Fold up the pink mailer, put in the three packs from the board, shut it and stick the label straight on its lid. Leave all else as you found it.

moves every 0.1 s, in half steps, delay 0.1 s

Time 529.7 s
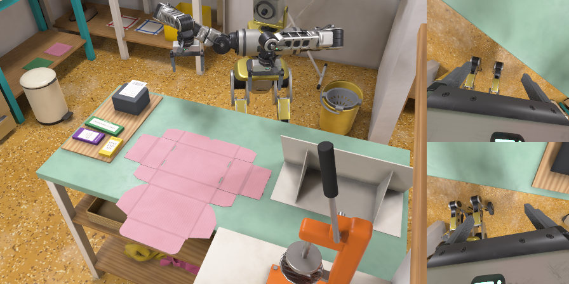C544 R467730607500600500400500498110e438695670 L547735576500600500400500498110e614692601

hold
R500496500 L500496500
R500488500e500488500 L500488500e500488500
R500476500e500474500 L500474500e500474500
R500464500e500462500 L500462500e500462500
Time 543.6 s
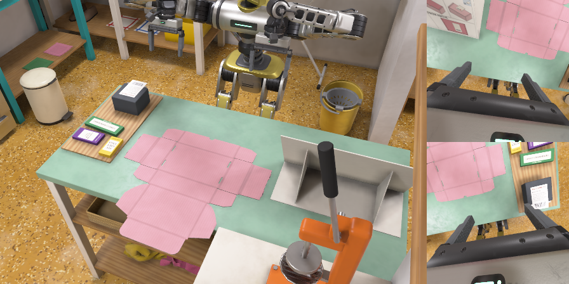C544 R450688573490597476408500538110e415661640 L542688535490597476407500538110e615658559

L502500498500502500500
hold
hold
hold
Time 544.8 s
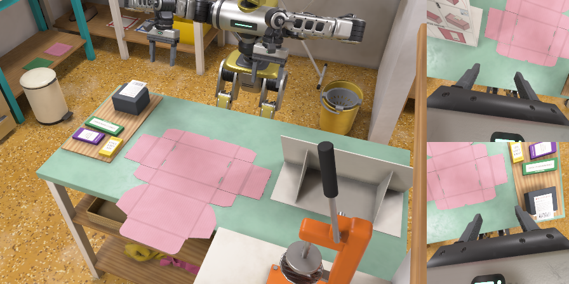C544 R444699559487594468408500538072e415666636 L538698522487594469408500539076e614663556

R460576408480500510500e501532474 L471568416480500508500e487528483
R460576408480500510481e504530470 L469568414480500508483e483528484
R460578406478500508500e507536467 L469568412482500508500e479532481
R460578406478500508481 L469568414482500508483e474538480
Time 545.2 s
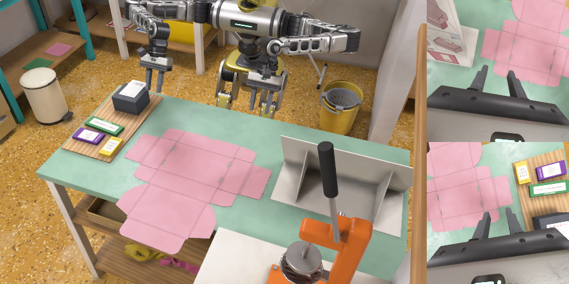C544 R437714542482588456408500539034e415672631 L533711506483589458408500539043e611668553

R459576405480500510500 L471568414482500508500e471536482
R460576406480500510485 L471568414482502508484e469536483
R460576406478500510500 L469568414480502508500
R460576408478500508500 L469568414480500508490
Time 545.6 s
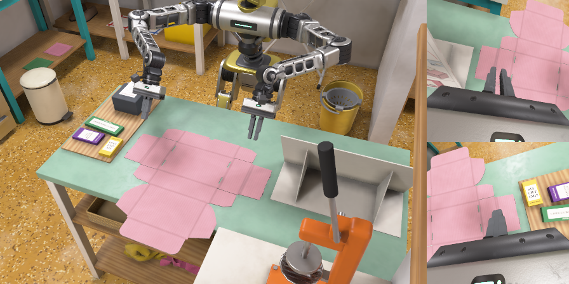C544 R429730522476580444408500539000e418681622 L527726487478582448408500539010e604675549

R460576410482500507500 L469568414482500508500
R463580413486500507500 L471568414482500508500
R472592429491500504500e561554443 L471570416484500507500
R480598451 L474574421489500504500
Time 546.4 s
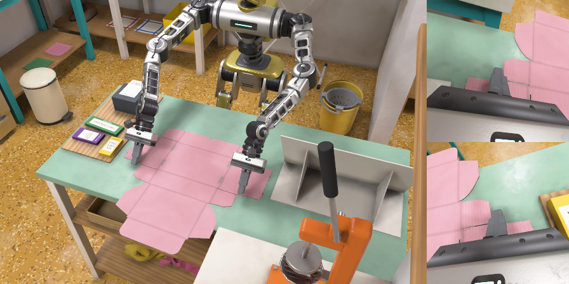C544 R419763498473571435408500539000e438703603 L516760457472571436408500539000e575701547

L500522498
hold
hold
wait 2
R509500506500502500500 L496502507
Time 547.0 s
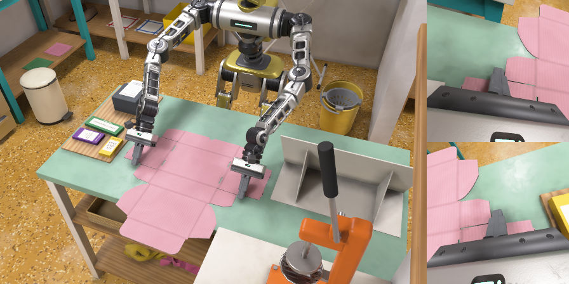C544 R419763498473571435408500539000e438703603 L516763457472571435408500539000e574703547

R519500514 L494502517e517488497
R526500532 L506502538e548476494
R529500549 L523502556
R531500558 L534502564
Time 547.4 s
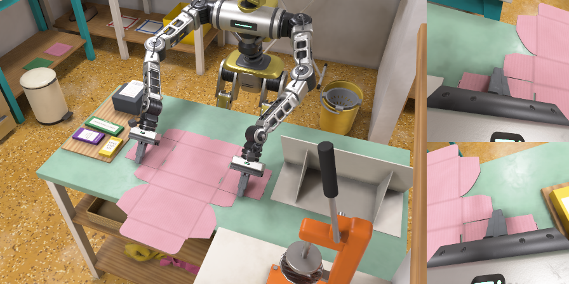C544 R422763502472571435408500540000e433702606 L516762461472570435408500539000e579701546

R533502558500498500500e459488540 L534502564
R531502556 L532504564
R531502558 L532506564502498500500
R531502558500498498500 L532506562
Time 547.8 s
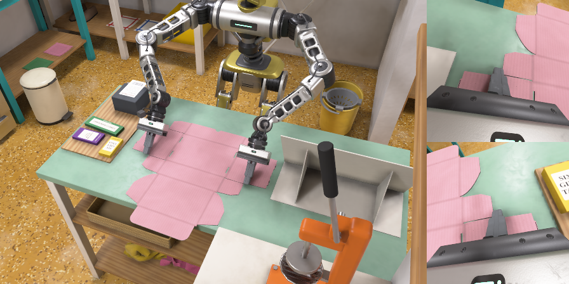C544 R429762516472570435408500539000e422700617 L524762476472570434408500539000e599697547

R531504556 L532504562e549492510
R531504556 L532504564502500498500
R531504558502498500500e481496531 L534506562502498498500
R531504558e484494527 L534504562
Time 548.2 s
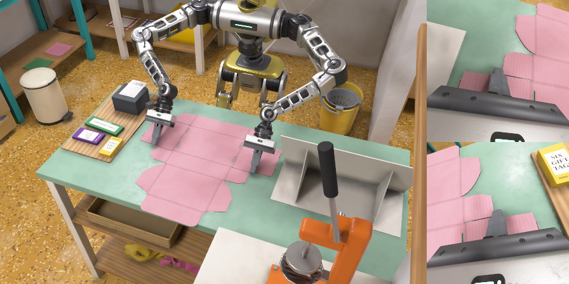C544 R435762527473570434408500538000e418700623 L530762488473570434408500538000e607696549

R529504557 L534506562
R529504557500498500500 L534504562
R529504557 L534504562500498498500
R531504558 L532504560
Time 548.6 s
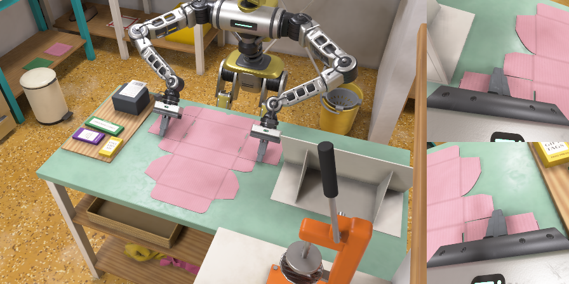C544 R442762539474570434407500537000e415700630 L537762501473570434407500538000e617697553

R530504553e489500522 L531504556502498498500
R518504532502498500500 L521504535
L508504512
R500504500 L500504500
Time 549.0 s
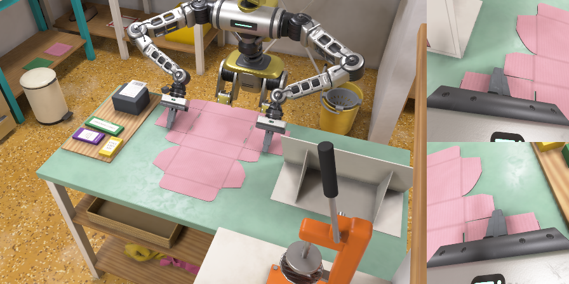C544 R447762550474570433407500536000e413700634 L543762513474570434407500536000e624697557

hold
R496502497 L498502498
R483494492 L499494485
R470484488502500498500 L499482475500504498500
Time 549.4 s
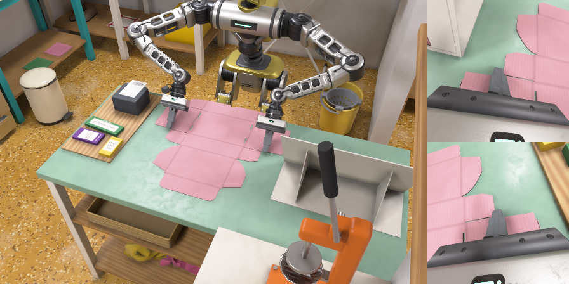C544 R447762550475571434407500536000e413700634 L543762513474571434407500536000e624697557

R492462490513500495500 L497450483499520485500e506460499
R529450500527500489510 L494428509498538473500
R567464504531500488500 L485440544497546467500
R589492506531500488518e533478429 L475468572497546465517
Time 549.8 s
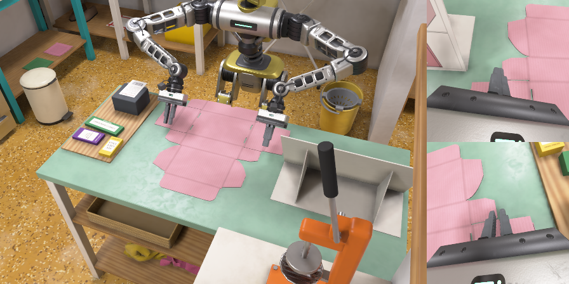C544 R448754549478580443407500536010e413695633 L542751512472574438416512553000e625691557

R599506506533500487500 L468488585497546465500
R598506508533500487518 L467496589497548467536
R600504509531500488500 L469502590497548467500e455476478
R598508508531500488519 L471504590497546465521
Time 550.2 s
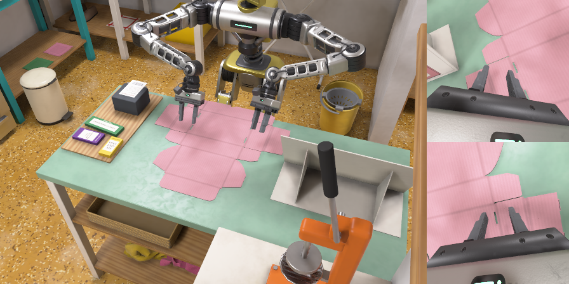C544 R469755550486592464407500536046e421692618 L535749530471580447446532578039e621686555

R584524507532500486500 L469502590497546465500
R566538508530500486500 L469504590499546467522
R538528506520500492500 L471504590499548467500
R514510501 L475506591497548465521e408472479
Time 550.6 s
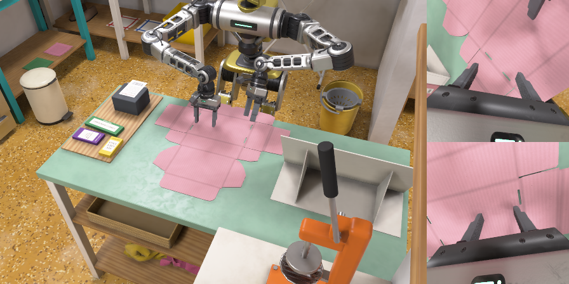C544 R486760552495599486407500536065e433695606 L528749550476586455485543589082e608681549

L485514591497546465500e401478485
L496524585497544467507e408490491
L506524559499532475500
L510518533501520486500
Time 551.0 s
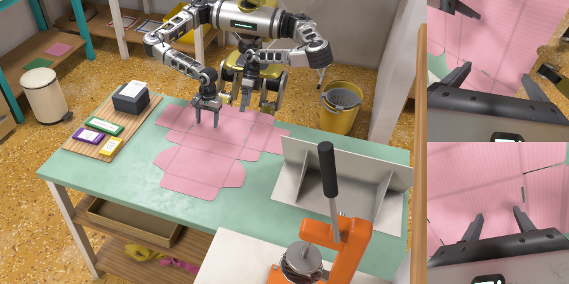C544 R487761552495599487407500536065e434696604 L526753569484590460529543586110e584677546

L505510513
L501504504
L500500500500500500500
L500500500
hold
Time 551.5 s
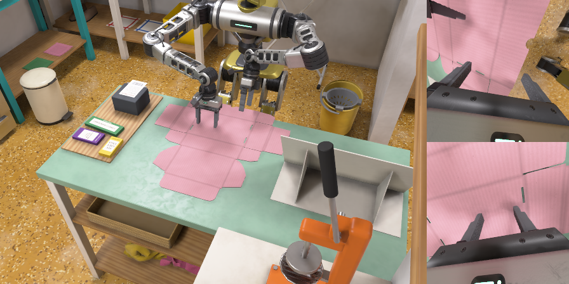C544 R487761552495599487407500536065e434696605 L527755571484591461533542584110e583677546

hold
R498510500 L494522499500498500500
R496520501 L490544498
R496524501500498500500 L489550492
R496522499 L493544484
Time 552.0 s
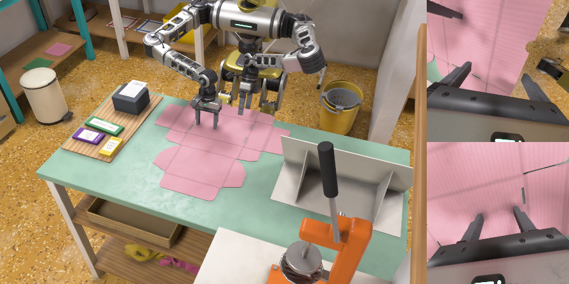C544 R486763552495599487407500536065e434697605 L526761570485591461532542585110e581681545

R496520499 L495524483
L495504485
L494480491
L497462495
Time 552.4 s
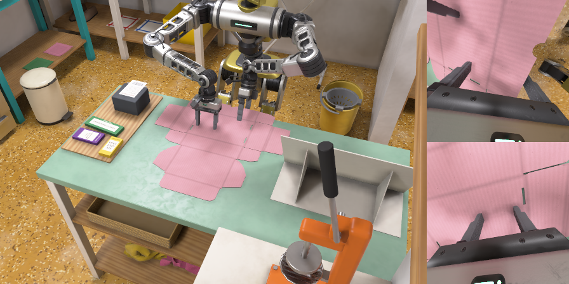C544 R486763552495599487407500536065e434697605 L525764568485591461532542585110e581684545

L497452493e507460506
L495448487
L490446478
L488448471
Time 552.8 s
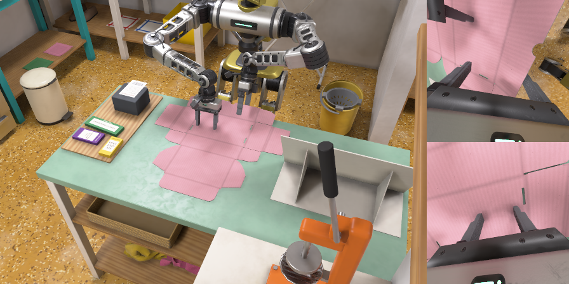C544 R486763552495599487407500536065e434697605 L524754566485591461533542585110e583677546

L483452462
L481458455
R498520502 L478466448
L477476444
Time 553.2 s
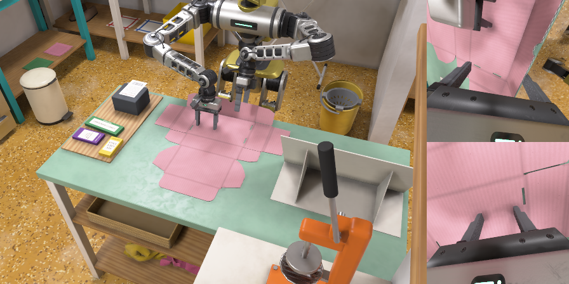C544 R486763552495599487407500536065e434697605 L521744557485591461533542585110e589670547

R498520502500498500500 L474490437
L475504435
L476522440e495514497
L477536444e489516496
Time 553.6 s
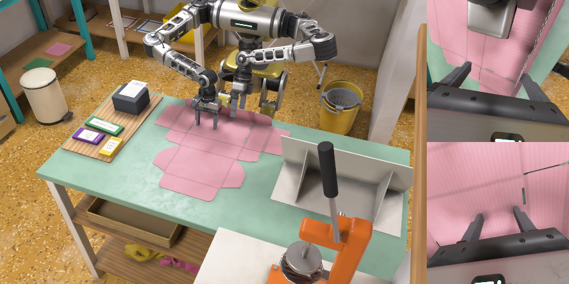C544 R486763552495599486407500536065e434697605 L517744547485591461533542585110e590671547

L483544456
L488546469
L492544478
L494550480496498501500
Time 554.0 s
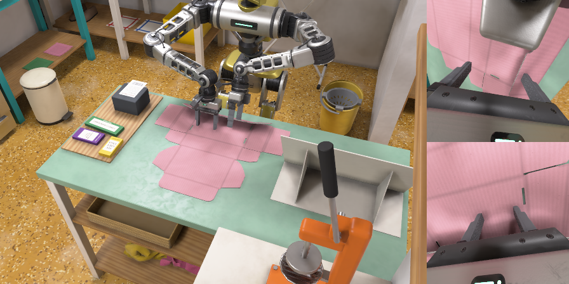C544 R486763552495599486407500536065e434698605 L514750540485592463533540585110e588674546

L495546483
hold
L497538487
hold
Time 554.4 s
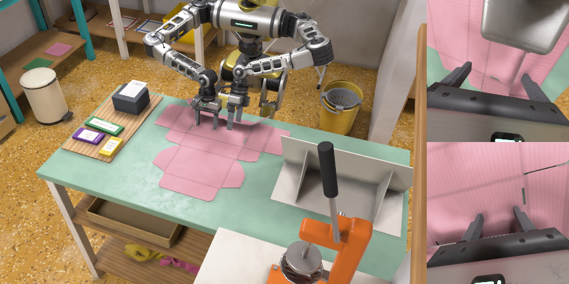C544 R486763552494599486407500536065e434698605 L514751539486592464533539586109e587675546

hold
hold
hold
hold
